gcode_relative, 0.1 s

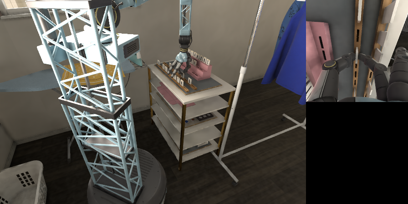R 700 -198 69, 0 0 -100, -73 68 0, 1, tips 0 -14 175, 30 114 166, 0 10 178, -30 116 163. Base. Camera -605 -570 709, 73 37 -57, 43 -90 -4

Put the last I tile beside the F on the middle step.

G91 G1 X0.4 Y-0.1 Z7.8 A0.0 B0.0 C0.0 S0.0
M100 (ring) 0.0 -2.4 0.6
